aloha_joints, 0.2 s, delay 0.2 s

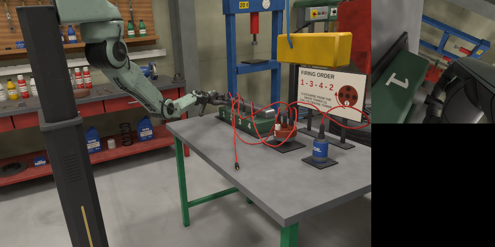R joints -33 39 51 -58 -23 -19, 858 357 114, 87 -41 -27, 43 90 2, 4, tips 23 39 128, 25 70 131, 8 54 75, -14 52 67. Torso joints 602. Base. Camera -153 -1023 575, 43 84 -32, 88 -47 -8
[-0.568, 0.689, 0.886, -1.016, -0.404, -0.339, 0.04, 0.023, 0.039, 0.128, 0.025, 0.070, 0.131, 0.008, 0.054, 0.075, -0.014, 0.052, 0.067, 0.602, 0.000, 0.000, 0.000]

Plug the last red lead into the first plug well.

[-0.566, 0.691, 0.882, -1.015, -0.403, -0.340, 0.07, 0.023, 0.035, 0.128, 0.025, 0.074, 0.131, 0.008, 0.054, 0.075, -0.014, 0.052, 0.067, 0.602, 0.000, 0.000, 0.000]
